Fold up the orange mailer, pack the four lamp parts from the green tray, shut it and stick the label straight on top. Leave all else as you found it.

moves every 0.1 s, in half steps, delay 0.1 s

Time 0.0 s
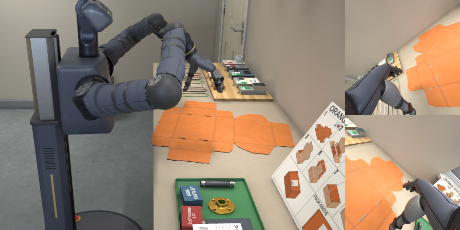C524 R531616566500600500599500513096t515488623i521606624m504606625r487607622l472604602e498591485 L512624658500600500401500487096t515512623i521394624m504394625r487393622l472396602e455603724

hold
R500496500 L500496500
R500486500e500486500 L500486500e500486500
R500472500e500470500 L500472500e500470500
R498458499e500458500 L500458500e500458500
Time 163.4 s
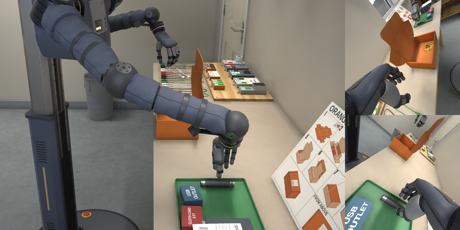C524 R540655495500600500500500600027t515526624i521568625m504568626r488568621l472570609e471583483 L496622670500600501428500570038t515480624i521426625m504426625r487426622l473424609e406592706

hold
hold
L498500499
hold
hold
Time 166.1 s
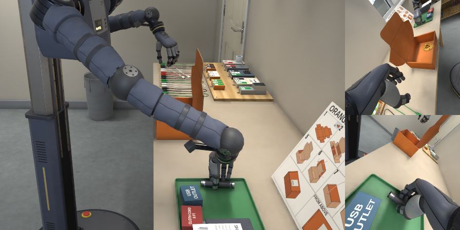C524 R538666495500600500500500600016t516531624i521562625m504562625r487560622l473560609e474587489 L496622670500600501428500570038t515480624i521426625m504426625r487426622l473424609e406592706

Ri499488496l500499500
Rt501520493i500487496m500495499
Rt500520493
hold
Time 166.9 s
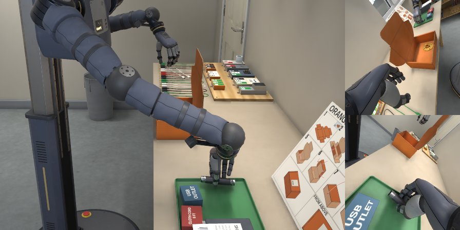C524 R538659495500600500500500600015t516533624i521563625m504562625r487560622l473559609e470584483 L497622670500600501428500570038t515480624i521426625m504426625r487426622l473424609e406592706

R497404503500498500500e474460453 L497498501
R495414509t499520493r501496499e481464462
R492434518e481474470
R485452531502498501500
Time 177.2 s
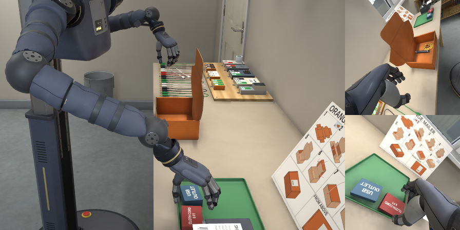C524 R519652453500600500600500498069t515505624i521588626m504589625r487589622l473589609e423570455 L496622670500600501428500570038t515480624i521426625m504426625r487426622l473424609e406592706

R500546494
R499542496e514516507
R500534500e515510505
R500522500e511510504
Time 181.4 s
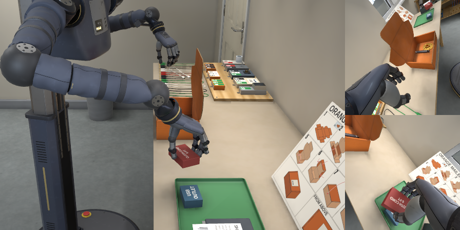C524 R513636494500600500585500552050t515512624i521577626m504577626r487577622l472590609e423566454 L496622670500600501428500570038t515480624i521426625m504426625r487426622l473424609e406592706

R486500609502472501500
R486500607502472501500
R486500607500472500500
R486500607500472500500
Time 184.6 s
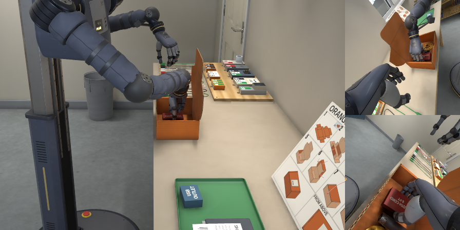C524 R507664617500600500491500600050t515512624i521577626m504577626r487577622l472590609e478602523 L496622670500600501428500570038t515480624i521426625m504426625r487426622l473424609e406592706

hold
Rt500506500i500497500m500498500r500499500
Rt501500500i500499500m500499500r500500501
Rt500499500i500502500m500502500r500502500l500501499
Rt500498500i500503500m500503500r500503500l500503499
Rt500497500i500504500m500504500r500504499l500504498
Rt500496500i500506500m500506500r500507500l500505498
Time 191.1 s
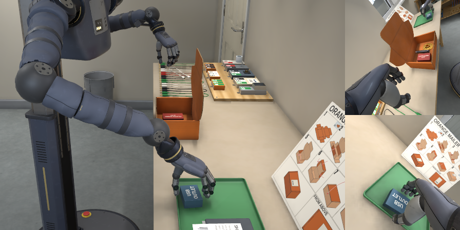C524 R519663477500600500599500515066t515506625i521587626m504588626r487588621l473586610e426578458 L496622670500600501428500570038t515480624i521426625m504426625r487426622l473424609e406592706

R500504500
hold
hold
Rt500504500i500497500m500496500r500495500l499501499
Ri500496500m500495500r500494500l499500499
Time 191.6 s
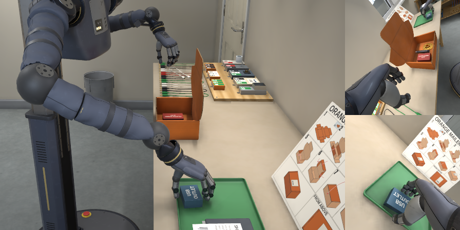C524 R519664477500600500599500515066t515506625i521587626m504588626r487588621l473586610e426578458 L496622670500600501428500570038t515480624i521426625m504426625r487426622l473424609e406592706

Rt500504500m500495500l499501499
Rt500504500i500496500m500495500r500495500l499502499
Rt500504500i500496500m500495500r500495500l499503498
Rt500504500i500496500m500494500r500495500l499503498
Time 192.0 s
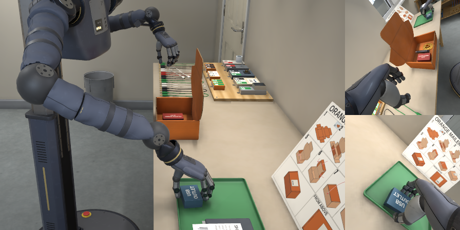C524 R519664477500600500599500515056t515511625i521582626m504581626r487581621l473583611e426578458 L496622670500600501428500570038t515480624i521426625m504426625r487426622l473424609e406592706

Rt500504500i500495500m500494500r500495500l499508498
Rt500504500i500495500m500494500r500495500
Rt500499500i500495500m500500499r500495500
Rt500501500i500499500m500498499r500501500
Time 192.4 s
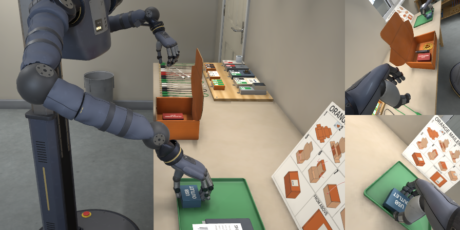C524 R519664477500600500599500515049t515513625i521577626m504576626r487575621l472589609e426578458 L496622670500600501428500570038t515480624i521426625m504426625r487426622l473424609e406592706

Rt500506499i500498499r501500500
Rt500512499i500497499m501496499
Rt500514498i500495499r500499500
hold
Ri500494499m500495499
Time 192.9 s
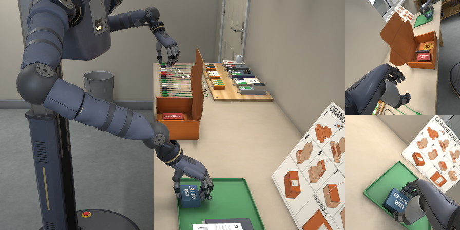C524 R519664477500600500599500515048t516514624i521577625m504576625r488576621l472590609e426578458 L496622670500600501428500570038t515480624i521426625m504426625r487426622l473424609e406592706

Rt500511499r500498500
hold
R500494500
R500472500
R500442500500498500500
R500418500502490501500
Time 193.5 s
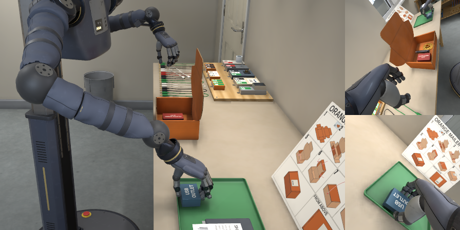C524 R519660477500600500599500515047t516514624i521576625m504576625r487575622l472590609e425575457 L496622670500600501428500570038t515480624i521426625m504426625r487426622l473424609e406592706

R499410502502480501500
R497418508500476500500
R497434516500478500500
R496452530500478500500
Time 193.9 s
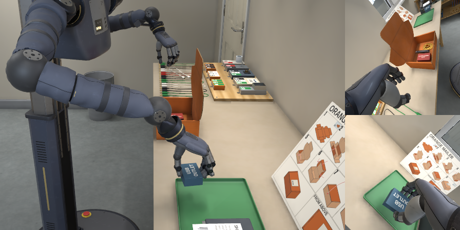C524 R519644478500600500596500527047t516514624i521576625m504576625r487575622l472590609e423568454 L496622670500600501428500570038t515480624i521426625m504426625r487426622l473424609e406592706

R493468546500478500500
R489484568502478501500e509494499
R485494588502476501500
R484498602500472500500
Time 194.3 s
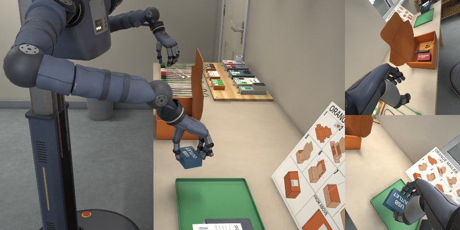C524 R517636488500600500591500542047t516514624i521576625m504576625r487575622l472590609e423566454 L496622670500600501428500570038t515480624i521426625m504426625r487426622l473424609e406592706

R482500608500470500500
R482500608500470500500
R483500606502470501500
R483500606502472501500
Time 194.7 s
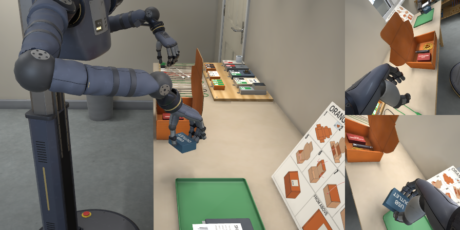C524 R513636514500600500577500563047t516514624i521576625m504576625r487575622l472590609e430572456 L496622670500600501428500570038t515480624i521426625m504426625r487426622l473424609e406592706

R482498608500472500500
R482498608500470500500
R482500608500470500500e558528528
R482500608502470501500
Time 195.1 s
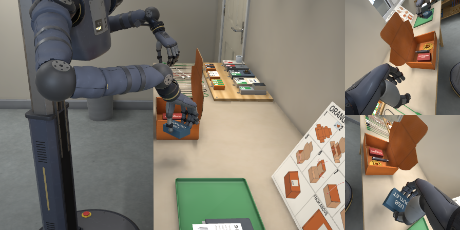C524 R509636534500600500564500577047t516514624i521576625m504576625r487575622l472590609e438577460 L496622670500600501428500570038t515480624i521426625m504426625r487426622l473424609e406592706

R484500607502470501500
R488498608500470500500
R492500609500472500500
R496500609500472500500
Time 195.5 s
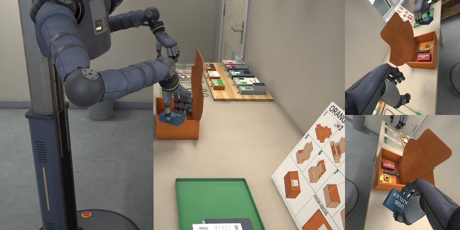C524 R506636557500600500545500589047t516514624i521576625m504576625r487575622l472590609e453584469 L496622670500600501428500570038t515480624i521426625m504426625r487426622l473424609e406592706

R499500608500470500500
R501498608502470501500
R501498608502470501500
R503498609501472498500t499512499i500495500r501498499e566504590
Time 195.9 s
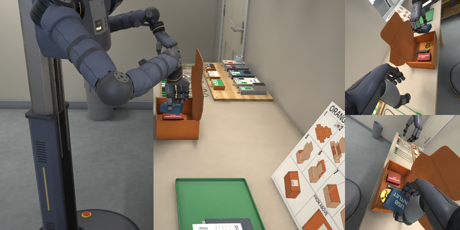C524 R505636581499600500524500597047t516514624i521576625m504576625r487575622l472590609e468589485 L496622670500600501428500570038t515480624i521426625m504426625r487426622l473424609e406592706

R503498609501472498500
R501498602500472500500
R500500591500474500500
R502506568503480499500
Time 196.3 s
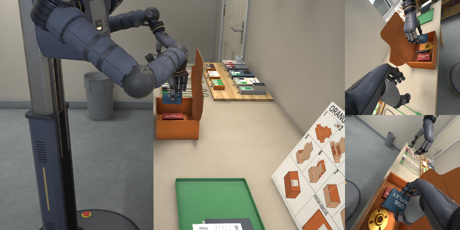C524 R506636607499600499500501600047t515514624i521576626m504576625r488575621l472590609e483590511 L496622670500600501428500570038t515480624i521426625m504426625r487426622l473424609e406592706

R501514545503488499500
R500532523500494500500
R499550510
R499564504
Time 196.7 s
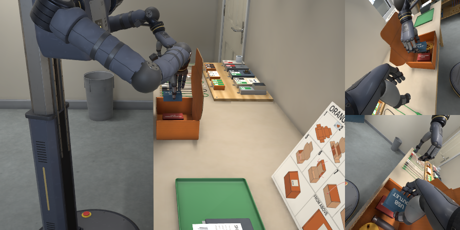C524 R506640616499600500491500600047t515514624i521576626m504576625r488575621l472590609e484591518 L496622670500600501428500570038t515480624i521426625m504426625r487426622l473424609e406592706

R500566500
R501556498
R500542500
R498528499
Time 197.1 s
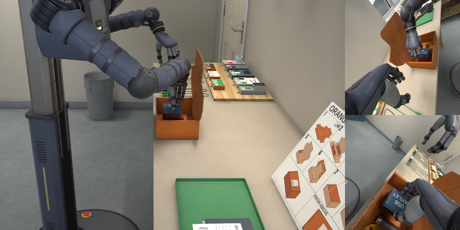C524 R506653616499600500491500600047t515514624i521576626m504576625r488575621l472590609e481597520 L496622670500600501428500570038t515480624i521426625m504426625r487426622l473424609e406592706

R498518499
R500510500
hold
hold
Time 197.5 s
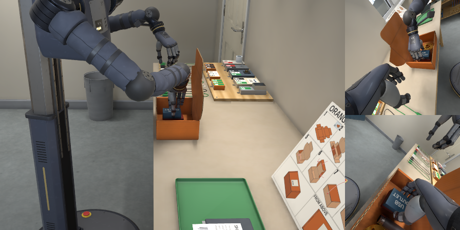C524 R506658616500600500491500600047t515513624i521576626m504575625r488575621l472590609e479599521 L496622670500600501428500570038t515480624i521426625m504426625r487426622l473424609e406592706

Rt500509499i500496499m500496499r500499500
Rt500503500i500499500m500499500r500499500
Rt500499500i500501500m500501500r500501500l500501500
Rt500498500i500502500m500502500r500502500l500502499
R501500498t500497500i500504500m500504500r500504500l500504499
Rt500496500i500505500m500505500r500505500l500505498
Rt500498500i500505500m500505500r500506500l500503499
Rt500501500m500504500l500499500
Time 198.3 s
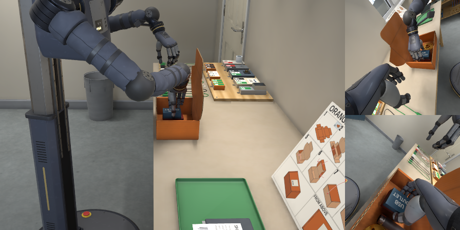C524 R506658616500600500491500600057t515509625i521581626m504581625r488580621l472594607e479599521 L496622670500600501428500570038t515480624i521426625m504426625r487426622l473424609e406592706

Rl500496501
Rl500495502
Rl500495501
hold
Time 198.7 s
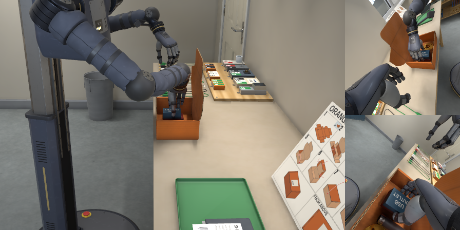C524 R506658616500600500491500600058t516510625i521583625m504583625r488583621l472590609e479599521 L496622670500600501428500570038t515480624i521426625m504426625r487426622l473424609e406592706

R500496500r499501501l499499500
R500476500l500499500
R500454500e514478490
R500434500e519468488
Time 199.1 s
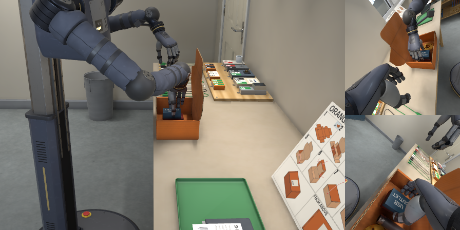C524 R506655616500600500492500600058t516510625i521583625m504583625r487584622l472586609e481597520 L496622670500600501428500570038t515480624i521426625m504426625r487426622l473424609e406592706

R498428499
R498444499
R500466500
R500484500
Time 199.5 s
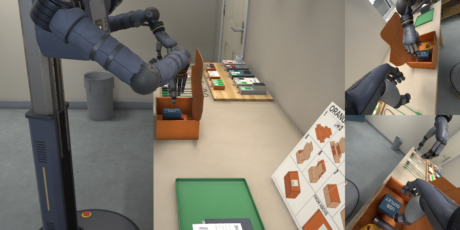C524 R506642616500600500491500600058t516510625i521583625m504583625r487584622l473586609e484592518 L496622670500600501428500570038t515480624i521426625m504426625r487426622l473424609e406592706

hold
hold
hold
R493484470500508500500 L473502523500488500500e460510469
R485466438500518500500 L448502548500476500500e426532426
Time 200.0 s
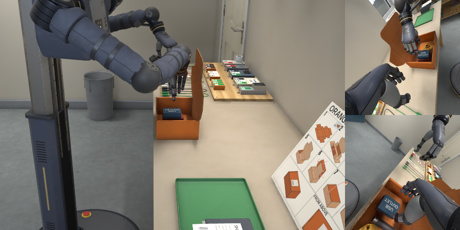C524 R506640616500600500491500600058t516510625i521583625m504583625r487584622l473586609e484592518 L496622670500600501428500570038t515480624i521426625m504426625r487426622l473424609e406592706

R479456414501524498500 L429502560500468500500e419544396
R474458402500528500500 L424502561500466500500e431540392
R476470397500528500500 L438504551500472500500e454532412
R476480397499528502500 L460504537499482502500e474516447
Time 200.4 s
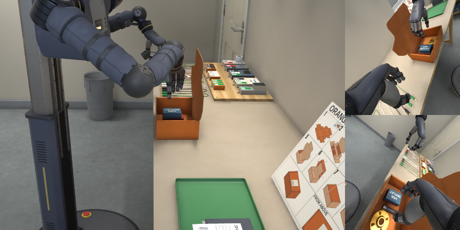C524 R502632600500600500508500600058t516510625i521583625m504583625r487584622l473586609e479589500 L483623682501600500415501553038t515480624i521426625m504426625r487426622l473424609e390599686

R476486397499528502500 L482502521499492502500
R476488397499528502500
R475488394500528500500 L497500501
R473488393500528500500
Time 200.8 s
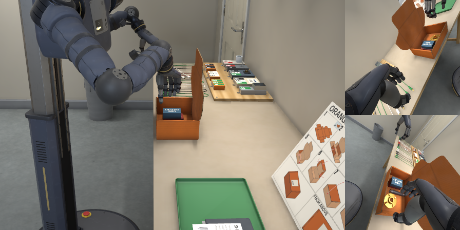C524 R496628574500600500532500595058t516510625i521583625m504583625r487584622l473586609e459585474 L478623687500600499411501546038t515480624i521426625m504426625r487426622l473424609e387601679

R474488392500528500500
R475488394499528502500
R475488394497528501500
R475488394497526501500
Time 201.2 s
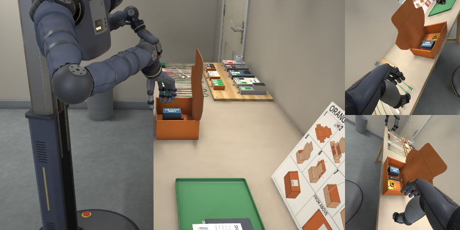C524 R491625551500600501551499586058t516510625i521583625m504583625r487584622l473586609e436575459 L477623687500600500411500546038t515480624i521426625m504426625r487426622l473424609e387601679

R475488394500526500500
R475488394500528500500
R475488394499528502500
R476488399499528502500
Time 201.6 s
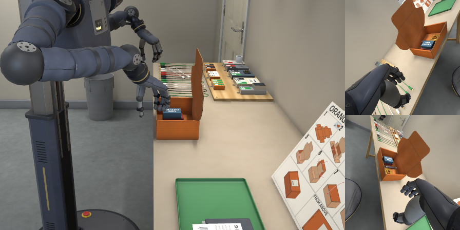C524 R486623530500600500566499575058t516510625i521583625m504583625r487584622l473586609e418563453 L477623687500600500411500546038t515480624i521426625m504426625r487426622l473424609e387601679

R481490413500524500500
R485492433500518500500
R491496463
R498500489
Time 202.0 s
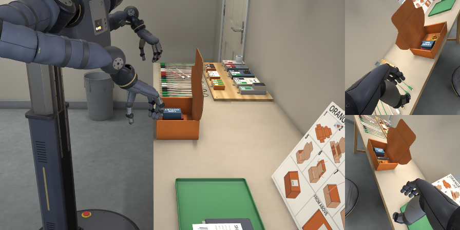C524 R481621512500600501578499562058t516510625i521583625m504583625r487584622l473586609e401547453 L477623687500600500411500546038t515480624i521426625m504426625r487426622l473424609e387601679

hold
hold
B500500499
B500500491
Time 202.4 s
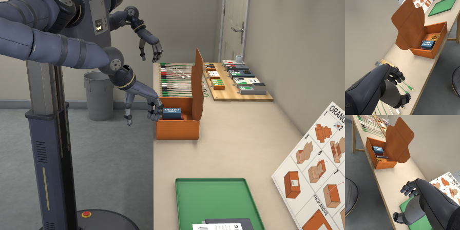C524 R481621510500600501579500562058t516510625i521583625m504583625r487584622l473586609e400546453 L477623687500600500411500546038t515480624i521426625m504426625r487426622l473424609e387601679

B500500475
L501500498 B500500457
R499500497500502500500 B500500444
L501498496 B500500436
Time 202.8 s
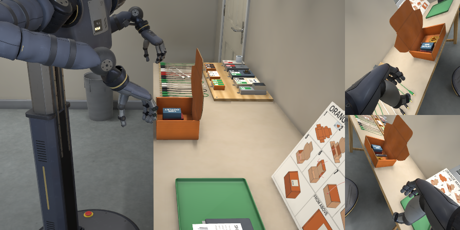C524 R473621504500600500584500554058t516510625i521583625m504583625r487584622l473586609e384546455 L486623681500600499416500554038t515480624i521426625m504426625r487426622l473424609e397601681

B500500434
B500500439
B500500449
B500500462
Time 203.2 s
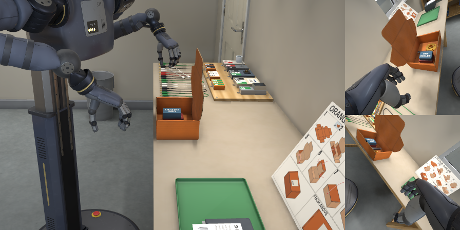C524 R457621494500600501592500539058t516510625i521583625m504583625r487584622l473586609e364546461 L500623666500600500426500567038t515480624i521426625m504426625r487426622l473424609e410601682

B500500479
L499502502 B500500497
R502500501 L499502504 B497500514
B492500528
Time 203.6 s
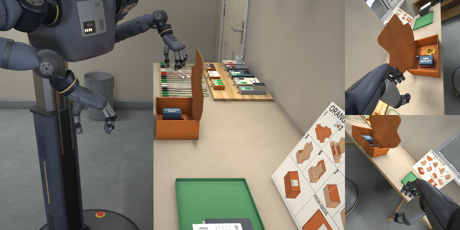C524 R450621492500600501595500532058t516510625i521583625m504583625r487584622l473586609e356546464 L504623660500600500431500572038t515480624i521426625m504426625r487426622l473424609e415601682

R501498503 L499500504500498500500 B488500542
R499498504498498499500 B485499553
R499498504 L497498503 B482499563
B480499569
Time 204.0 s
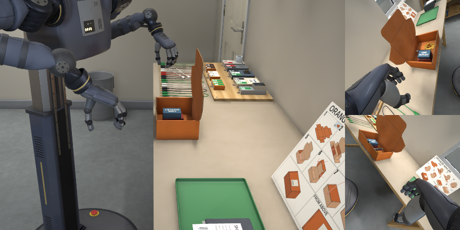C524 R459621501500600500589500545058t516510625i521583625m504583625r487584622l473586609e370547460 L489623675500600500421500562038t515480624i521426625m504426625r487426622l473424609e396601685

R500500500 L498500499 B479499574
L498500499 B478498577
R500500500 B478498576
B479498572
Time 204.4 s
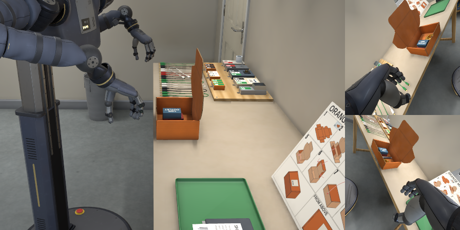C524 R469621517500600500577500564058t516510625i521583625m504583625r487584622l473586609e393547458 L461623694500600500410500543038t515480624i521426625m504426625r487426622l473424609e367601683

B481499565
R501500498 B484499556
B487499546
L503500499 B490499534
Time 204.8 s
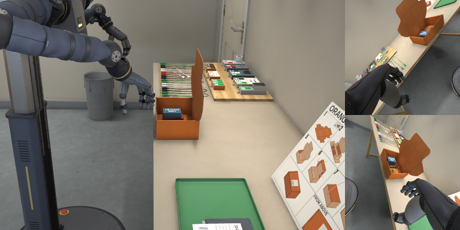C524 R475621532500600500565500576058t516510625i521583625m504583625r487584622l473586609e406547460 L436623705500600500404500527038t515480624i521426625m504426625r487426622l473424609e349601679

R501500498 B494499520
L503500499
R501502498 L504500499
R501502498
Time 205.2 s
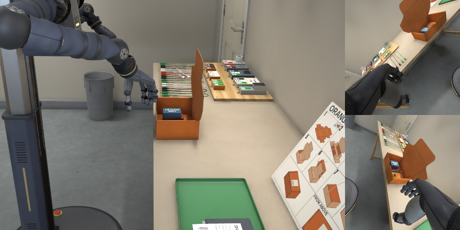C524 R476620538500600500560500580058t516510625i521583625m504583625r487584622l473586609e413547461 L426623708500600500402500520038t515480624i521426625m504426625r487426622l473424609e341601676

hold
hold
hold
hold
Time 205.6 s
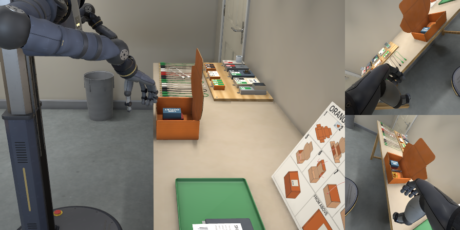C524 R476621537500600500560500580058t516510625i521583625m504583625r487584622l473586609e413547461 L427623707500600500402500520038t515480624i521426625m504426625r487426622l473424609e341601676

hold
R534512505506494502500t499501500i500498500m500498500r500498500l500499500 L527504477500512500500t500499500i500501500m500501500r500502500 B500500500
R568522511513488505500t499510500i500490500m500490500r500490500l500490500 L552510454500524500500t500496500i500504500m500504500r500504500l499504500
R593530513517486506500t500512500i500488500m500488500r500488500l500489500 L572514438502532501500
